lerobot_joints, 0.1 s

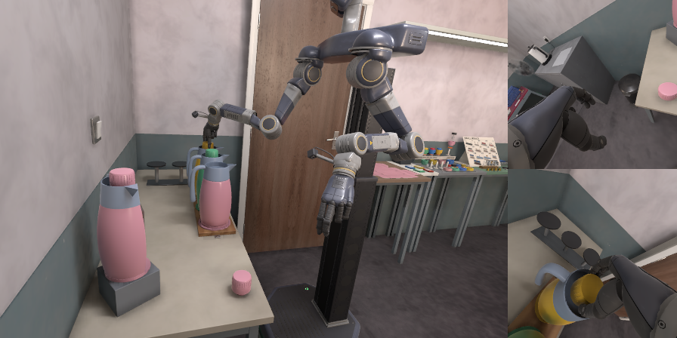R joints -9 38 52 73 -55 -71 47, 497 -474 314, 0 0 -100, 10 -100 0, 58, tips 15 7 125, 24 80 126, 6 81 125, -10 43 56, -22 42 51. L joints -17 -36 43 119 4 -59 34, 270 417 290, -1 0 -100, -67 -74 1, 67, tips 15 -6 124, 24 -87 125, 7 -87 125, -10 -41 65, -22 -39 59. Torso joints 829. Base. Camera 668 1004 635, -28 -92 -29, -96 27 8
{"right_j1.pos": -9.4, "right_j2.pos": 37.7, "right_j3.pos": 51.7, "right_j4.pos": 73.2, "right_j5.pos": -55.3, "right_j6.pos": -71.4, "right_j7.pos": 47.2, "right_grip.pos": 60, "right_thumb_x.pos": 15.2, "right_thumb_y.pos": 7.3, "right_thumb_z.pos": 124.6, "right_index_x.pos": 24.0, "right_index_y.pos": 80.1, "right_index_z.pos": 125.6, "right_middle_x.pos": 6.0, "right_middle_y.pos": 80.5, "right_middle_z.pos": 125.5, "right_ring_x.pos": -10.0, "right_ring_y.pos": 42.7, "right_ring_z.pos": 55.9, "right_little_x.pos": -21.8, "right_little_y.pos": 41.6, "right_little_z.pos": 51.0, "left_j1.pos": -17.3, "left_j2.pos": -36.0, "left_j3.pos": 42.6, "left_j4.pos": 119.0, "left_j5.pos": 3.6, "left_j6.pos": -59.2, "left_j7.pos": 34.2, "left_grip.pos": 69, "left_thumb_x.pos": 15.2, "left_thumb_y.pos": -5.8, "left_thumb_z.pos": 124.2, "left_index_x.pos": 23.8, "left_index_y.pos": -87.4, "left_index_z.pos": 125.3, "left_middle_x.pos": 6.8, "left_middle_y.pos": -87.2, "left_middle_z.pos": 125.2, "left_ring_x.pos": -9.6, "left_ring_y.pos": -40.7, "left_ring_z.pos": 65.5, "left_little_x.pos": -21.6, "left_little_y.pos": -38.6, "left_little_z.pos": 59.3, "t1.pos": 829.3, "forward.pos": 0.0, "left.pos": 0.0, "turn_left.pos": 0.0}

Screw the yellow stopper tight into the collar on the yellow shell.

{"right_j1.pos": -9.3, "right_j2.pos": 37.8, "right_j3.pos": 51.7, "right_j4.pos": 73.0, "right_j5.pos": -55.3, "right_j6.pos": -71.3, "right_j7.pos": 47.1, "right_grip.pos": 68, "right_thumb_x.pos": 15.2, "right_thumb_y.pos": 3.3, "right_thumb_z.pos": 124.6, "right_index_x.pos": 24.0, "right_index_y.pos": 86.2, "right_index_z.pos": 125.6, "right_middle_x.pos": 6.0, "right_middle_y.pos": 86.1, "right_middle_z.pos": 125.5, "right_ring_x.pos": -10.5, "right_ring_y.pos": 42.3, "right_ring_z.pos": 56.5, "right_little_x.pos": -21.6, "right_little_y.pos": 41.6, "right_little_z.pos": 52.5, "left_j1.pos": -17.3, "left_j2.pos": -36.1, "left_j3.pos": 42.6, "left_j4.pos": 119.0, "left_j5.pos": 3.6, "left_j6.pos": -59.2, "left_j7.pos": 34.2, "left_grip.pos": 69, "left_thumb_x.pos": 15.4, "left_thumb_y.pos": -5.9, "left_thumb_z.pos": 124.3, "left_index_x.pos": 23.7, "left_index_y.pos": -88.1, "left_index_z.pos": 125.2, "left_middle_x.pos": 6.7, "left_middle_y.pos": -86.6, "left_middle_z.pos": 125.2, "left_ring_x.pos": -9.7, "left_ring_y.pos": -40.8, "left_ring_z.pos": 65.2, "left_little_x.pos": -21.4, "left_little_y.pos": -38.7, "left_little_z.pos": 58.9, "t1.pos": 829.3, "forward.pos": 0.0, "left.pos": 0.1, "turn_left.pos": 0.0}
